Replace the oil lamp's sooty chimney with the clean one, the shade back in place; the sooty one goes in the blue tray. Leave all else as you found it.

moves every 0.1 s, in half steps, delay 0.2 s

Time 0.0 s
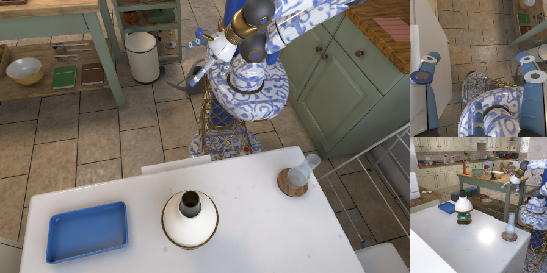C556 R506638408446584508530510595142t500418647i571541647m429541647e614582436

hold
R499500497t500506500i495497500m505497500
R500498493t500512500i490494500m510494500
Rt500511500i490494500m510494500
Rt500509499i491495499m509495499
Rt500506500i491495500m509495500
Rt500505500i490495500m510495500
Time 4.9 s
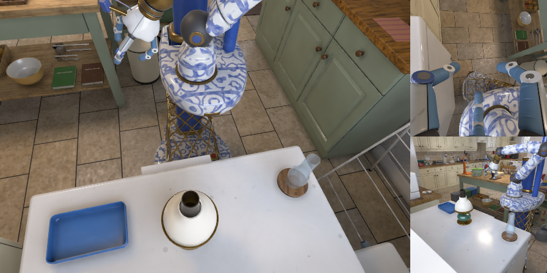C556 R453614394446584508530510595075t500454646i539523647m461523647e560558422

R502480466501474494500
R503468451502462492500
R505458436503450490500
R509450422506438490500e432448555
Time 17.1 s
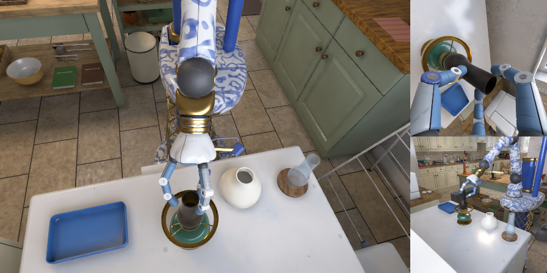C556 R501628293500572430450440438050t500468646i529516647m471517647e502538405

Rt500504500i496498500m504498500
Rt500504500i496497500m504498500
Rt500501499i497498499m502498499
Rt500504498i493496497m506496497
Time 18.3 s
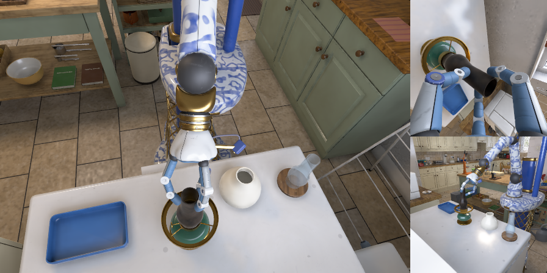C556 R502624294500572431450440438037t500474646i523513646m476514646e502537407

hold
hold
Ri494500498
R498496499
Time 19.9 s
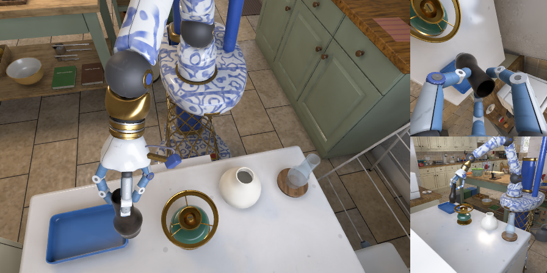C556 R465626291488583446432453443034t500476645i521512645m476513646e494541396

R409544493510516494500
R418540493509514496500
R435532496506510497500
R455522497504508498500e469524482
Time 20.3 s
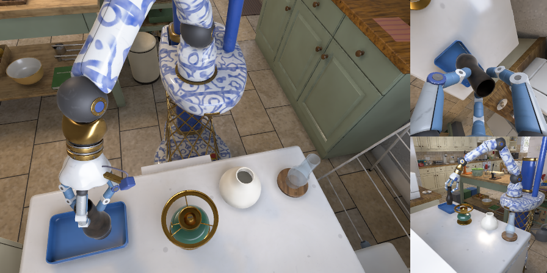C556 R445636289486588455424462448034t500476646i521512646m477513646e486549385

R478510498
R493502500
hold
hold
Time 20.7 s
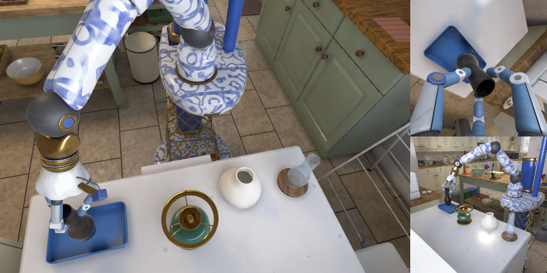C556 R434641288485590460420465451034t500476646i521512646m477513646e480554380

hold
hold
R499516497504500498500
R496534495506500497500
R495546492506500497500m509496497
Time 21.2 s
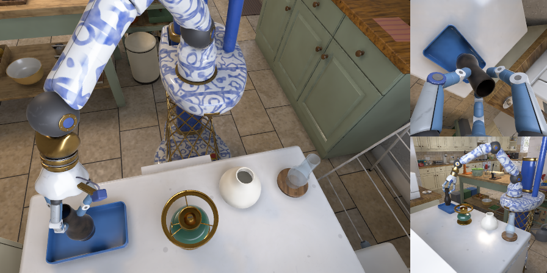C556 R434641288485590459420465452034t500476646i521512646m477513646e480554380

R497544494504500498500
R498534496t500501499i496500499m507497497
R498522499t500500499i497501500m506497498
R500510500500500500500
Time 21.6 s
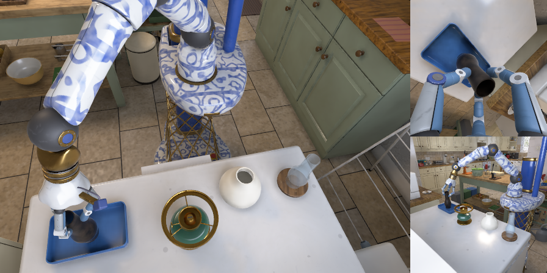C556 R434650287487592463419469450034t500476646i521512646m477513646e478559375

Ri497500499
Rt500502500i496499498
Ri495498498m505497498
Rm504498499
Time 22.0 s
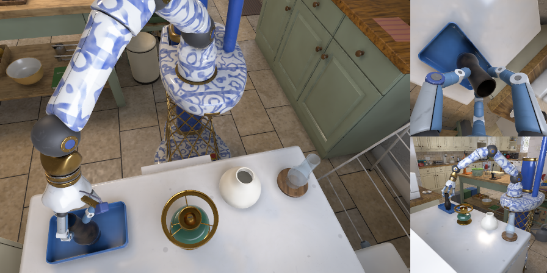C556 R434653287487592463419469450034t500475645i522514646m479513645e477560374

Rt500501500i498499500m501499500
R499500502t500499500i501500500m499500500
Rt500498500i501501500m499500500
R500500500t500497500i502501500m498501500
Rt500497500i502502500m498501500
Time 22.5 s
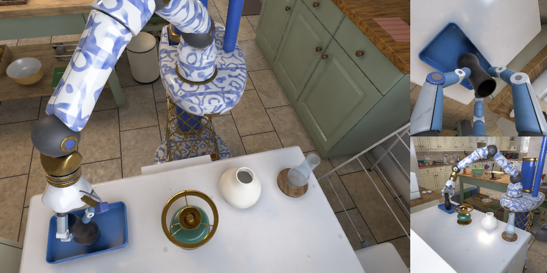C556 R434653287487592464419469450036t500475646i523514646m478514646e477560375

Rt500494500i506503500m495503500
Rt500488501i510506500m489506501
R500486500i509505500
R500462500t500493501i506503500m493504501
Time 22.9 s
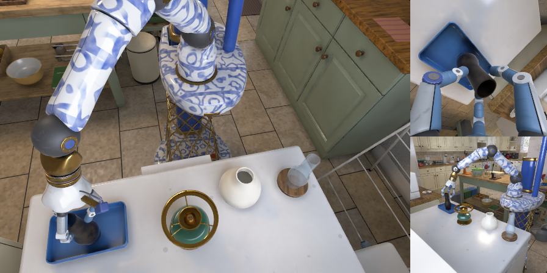C556 R434653287487592463419469450050t500467646i529517647m472517646e477560374

R510440503t500497500m496502500
R525422508500496500500
R552432514497492501500i501500500m499500500
R581460525496488502500
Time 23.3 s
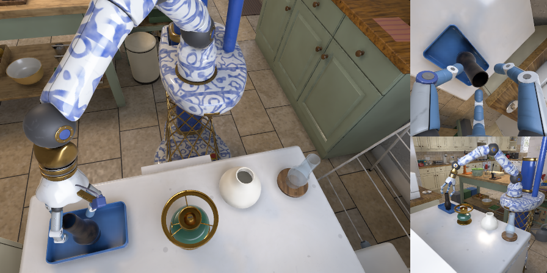C556 R435644287487592463419469450064t500460647i535520647m465520647e478557377

R603484531495484504500
R611492533494482503500
R611494533494482503500
R608496534495480501500
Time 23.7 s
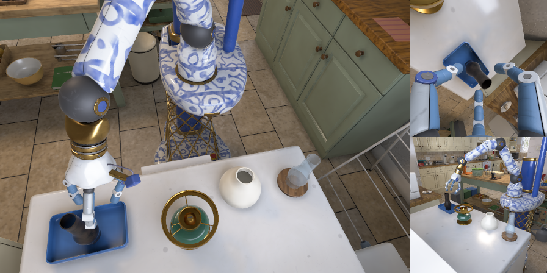C556 R456635294489590458427464442065t500459646i535520647m465520647e489545390

R609498532495480501500
R609496532495478501500
R609496532495478501500
R609496532495476501500
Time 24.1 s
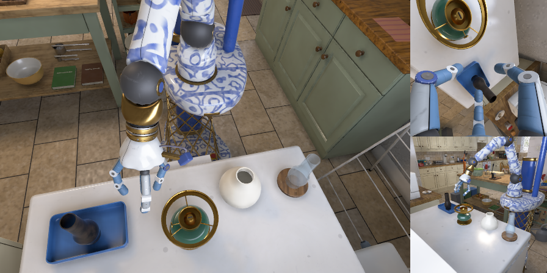C556 R477635300493588453435460435065t500459646i535520647m465520647e495541398

R607496531495476501500
R607496531494474499500
R609496532494474499500
R609496532494474499500
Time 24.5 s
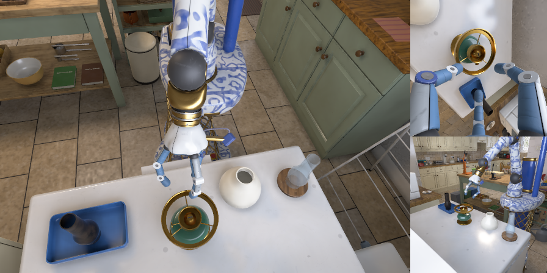C556 R503634308502585447450455426065t500459646i535520647m465520647e501536410

R609496532494472499500
R610496530494472499500
R608494529494472499500
R609496532494472499500
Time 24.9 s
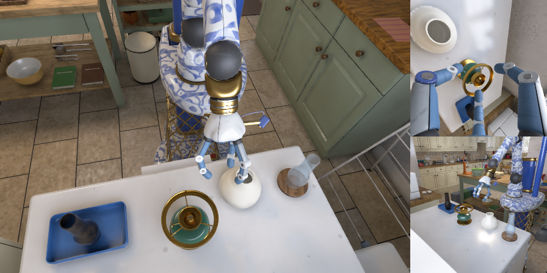C556 R524633314512582445463452420065t500459646i535520647m465520647e503535414

R609496532492472498500
R609496532492472498500
R610496530494472499500
R612496531495474497500
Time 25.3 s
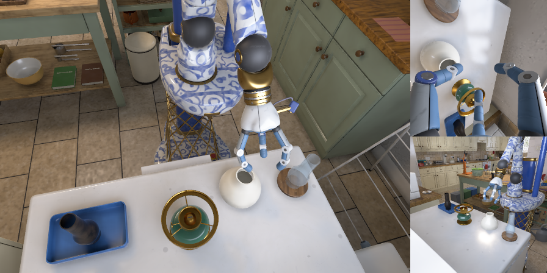C556 R547632321524579444480448417065t500459646i535520647m465520647e506535417

R607498531493474496500
R603498531493476496500
R589498527496480495500
R567498521498484496500
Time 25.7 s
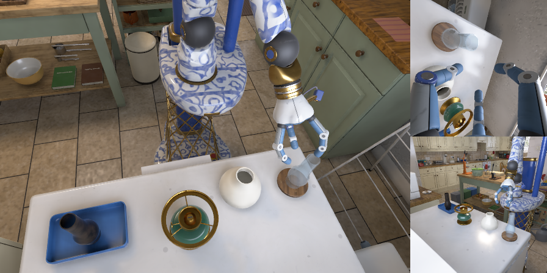C556 R573631329537576446496443418065t500459646i535520647m465520647e511536416

R540498512497490498500
R519498504
hold
hold
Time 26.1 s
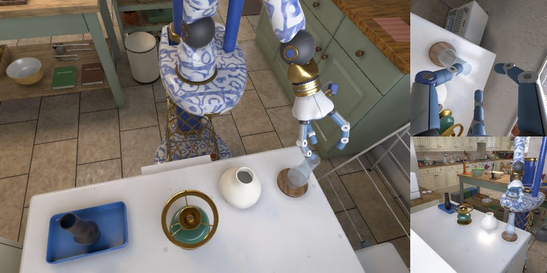C556 R583630332542574448502442419065t500459646i535520647m465520647e513536415

hold
R499522497
R500548493t500502500i498499500m502499500
R500568493t500505500i496498500m504498500
R499576495500502500500m504497500
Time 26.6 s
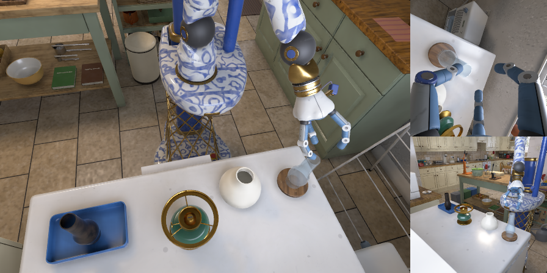C556 R583634332542574448502442419065t500459646i535520647m465520647e516537412

R498566499t500505500i496497500m504497500
R498546499t500505500i496497500m504497500
R497524501t500505500i496498500m504498500
Rt500505500i496498500m504498500
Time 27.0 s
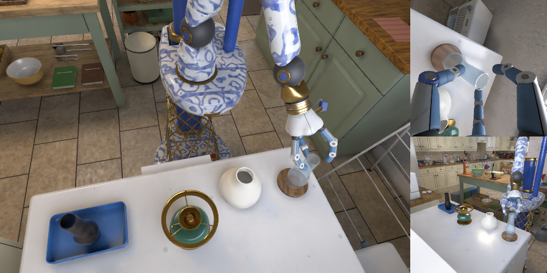C556 R583647331542574448501442419056t500465646i532518647m469518647e524540408

R500500500t500505500i496498500m504498500
Rt500505500i496498500m504498500
Rt500505500i496498500m504498500
Rt500502500i496498500m504498500
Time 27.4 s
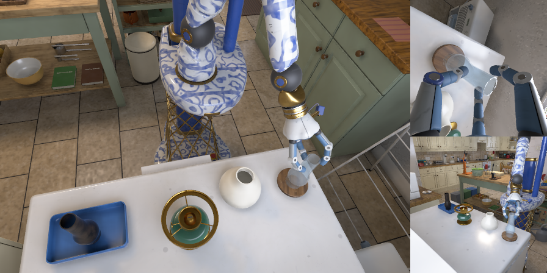C556 R583650331542574448501442419043t500472646i526515647m474515647e527541406

Ri497498499m503498499
Rt500505498i493496497m507496497
Rt500507497i492495496m509495496
Ri492496497
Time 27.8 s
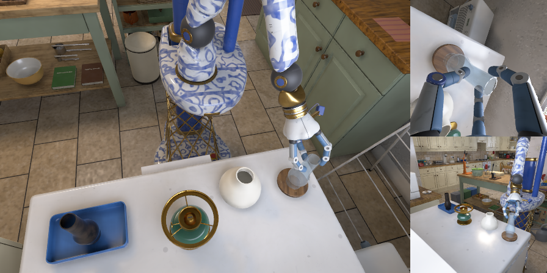C556 R583650331542574448501442419039t500473647i525514647m475514647e527541406

R500496500
R500482500
R500466500
R500450500t500503499
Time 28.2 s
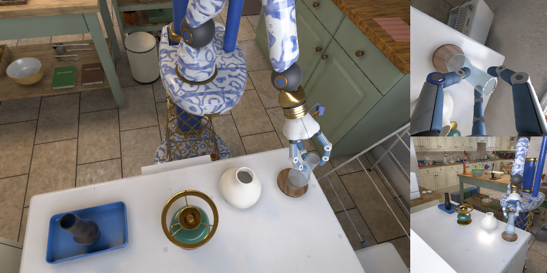C556 R583650331542574448501442419037t500475646i524513646m476513646e526541407

R500440500i493498498
R500446500m509497497
R500462500
R500482500i493499498
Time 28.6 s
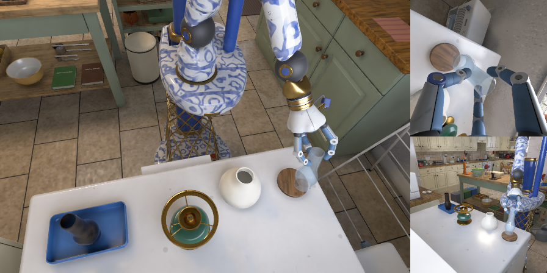C556 R583639331542574447501442419035t500477645i523512646m476513646e518538411

R500492500
hold
hold
R492480498
